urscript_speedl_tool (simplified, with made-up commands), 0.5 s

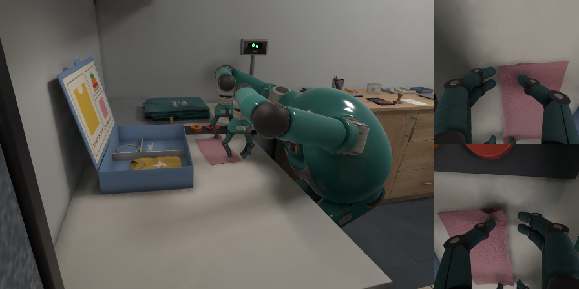R 44 458 1154, -3 100 -2, 97 3 26, 36, tips 0 -27 146, 12 26 147, -12 26 147. L 95 457 959, -4 100 -1, -97 -4 -26, 35, tips 0 27 145, 12 -26 146, -12 -26 146. Base. Camera 1243, 2 40 92, 100 -4 0

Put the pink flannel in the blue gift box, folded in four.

right: speedl(in_tool([0.000, -0.002, -0.025, -0.02, 0.01, 0.00]), a=5)
right: rq_move(175)
right: set_thumb([0.000, -0.004, 0.000])
right: set_index([0.000, 0.004, 0.000])
right: set_middle([0.000, 0.004, 0.000])
left: speedl(in_tool([0.000, -0.001, -0.023, 0.03, 0.00, 0.00]), a=5)
left: rq_move(183)
left: set_thumb([0.000, 0.000, 0.000])
left: set_index([0.000, 0.000, 0.000])
left: set_middle([0.000, 0.000, 0.000])
set_base([0.000, 0.000, 0.000])
